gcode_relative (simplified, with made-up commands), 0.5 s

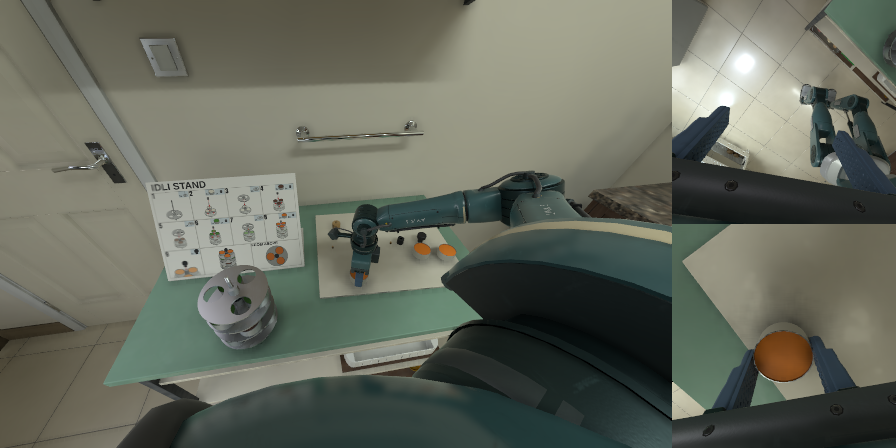R 391 -333 45, 0 0 -100, 70 -71 0, 54. L 277 401 502, 0 0 -100, 0 -100 0, 110. Base. Head -34 41. Camera 99 -48 596, 62 -42 -66, -56 -83 0

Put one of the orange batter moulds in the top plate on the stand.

T1 G91 G1 X16.2 Y51.4 Z68.1 A-0.4 B0.0 C6.3 S44.0
